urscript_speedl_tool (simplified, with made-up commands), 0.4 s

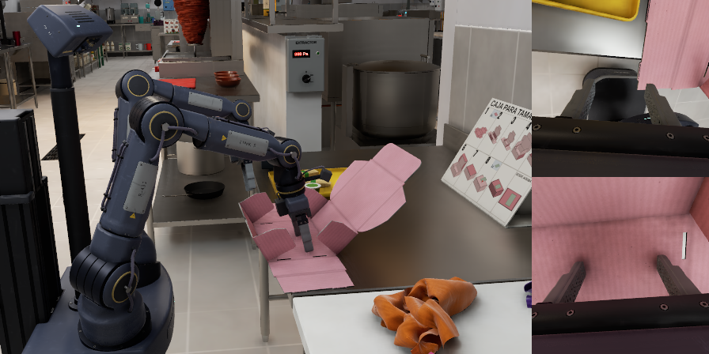R 79 549 1325, 21 98 4, 17 0 -98, 90. L -57 521 1669, 15 92 -36, 16 -38 -91, 62. Base. Camera 1366, -1 28 96, 100 2 0

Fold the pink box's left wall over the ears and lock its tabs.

right: speedl(in_tool([0.000, 0.000, 0.000, 0.00, 0.00, 0.00]), a=5)
right: rq_move(47)
left: speedl(in_tool([-0.003, -0.026, 0.060, 0.01, 0.00, 0.00]), a=5)
left: rq_move(112)
set_base([0.000, 0.000, 0.000])
